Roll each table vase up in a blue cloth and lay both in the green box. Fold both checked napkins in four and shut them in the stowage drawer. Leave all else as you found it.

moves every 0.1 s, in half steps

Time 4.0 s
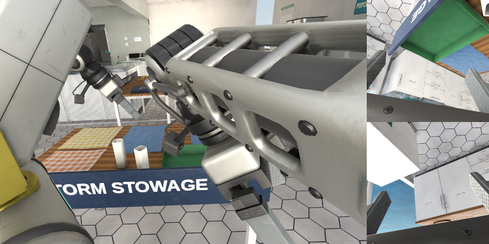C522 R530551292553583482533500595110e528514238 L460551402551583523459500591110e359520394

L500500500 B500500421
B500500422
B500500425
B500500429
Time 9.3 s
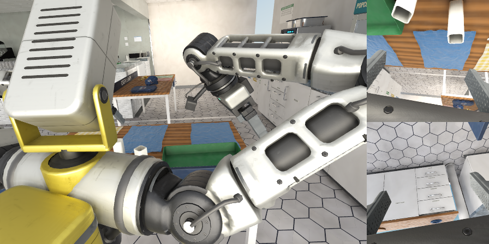C522 R541551358556583507487500599110e563514305 L423570433517581557405499530110e346519378

L481554519503468499500e520492521
L481554519503468499500e521494527
L481556519503468499500
L480556521503468499500
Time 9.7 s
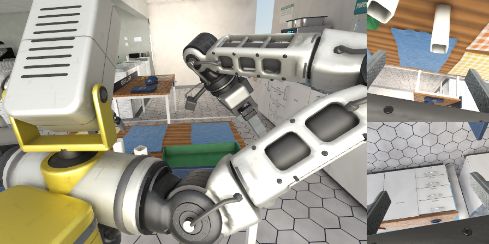C522 R541551358556583507487500599110e563513305 L420581437505580560400499509110e351517383

L483550518503470499500
L489530510501480498500
hold
hold
hold
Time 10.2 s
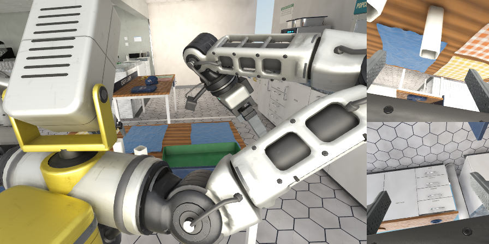C522 R541551358556583507487500599110e563513305 L418588439496579561400500494110e356516387

L500500500
R497502501499500502500
R492506502500500504500
R484514504498500511500
